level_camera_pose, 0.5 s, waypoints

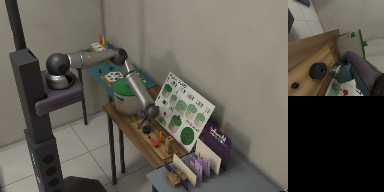R 17 1382 1700, 33 86 38, -71 -4 70, 4, tips 15 33 124, 16 60 126, 7 44 68, -10 40 60, -21 40 54. Base. Camera 1439, 0 58 82, 100 0 0
R504845675533586538429496570004t500500500i500500500m500500500r500500500l500500500 B500500500

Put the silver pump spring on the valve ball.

R498818686537586534436497577000t501512497i502488496m500500495r500502496l500501497
